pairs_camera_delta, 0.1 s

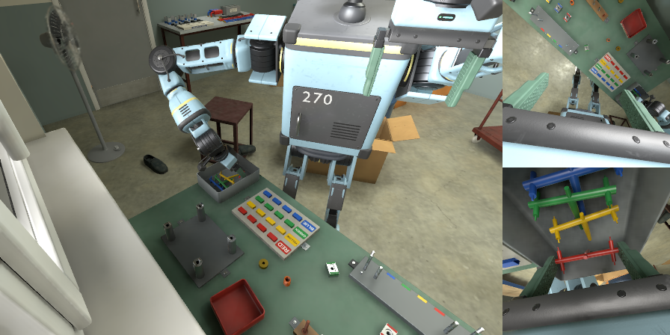R -67 5 1071, 36 44 82, -67 -49 56, 91. L 245 -117 412, -1 77 64, -96 -19 22, 110. Base. Camera 1509, 1 -77 -64

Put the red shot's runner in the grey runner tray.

R: position x=+0 y=+11 z=+9 rotation rx=-0.2 ry=+0.0 rz=+0.1 grip=-16 | L: position x=+0 y=-1 z=+0 | base forward=+0 left=+0 turn_left=+0.0
